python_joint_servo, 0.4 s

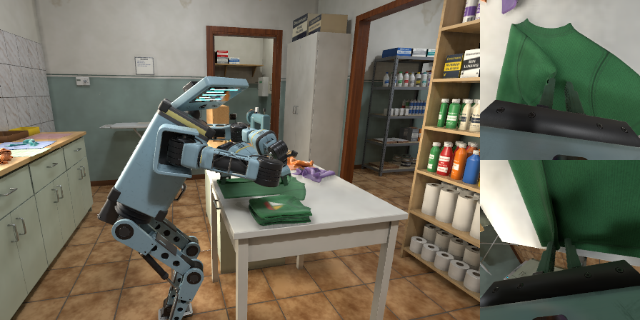R joints 111 30 -90 144 67 -65 116, 277 12 853, -1 53 -85, 0 -85 -53, 20. L joints 124 -14 -100 60 -108 96 -106, 578 -68 852, 34 34 -88, 7 -94 -34, 20. Torso joints 337. Base. Camera 61 -1280 1291, 22 94 -25, 97 -23 1
right.servo_j([1.936, 0.522, -1.573, 2.509, 1.168, -1.129, 2.018])
right.gripper.move(0.020)
left.servo_j([2.160, -0.241, -1.746, 1.052, -1.891, 1.676, -1.849])
left.gripper.move(0.020)
torso.move(0.337)
base.move(0.000, 0.000, 0.000)

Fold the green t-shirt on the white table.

right.servo_j([2.113, 0.436, -1.513, 2.453, 1.472, -1.324, 2.025])
left.servo_j([2.202, -0.175, -1.646, 1.061, -1.751, 1.652, -1.916])
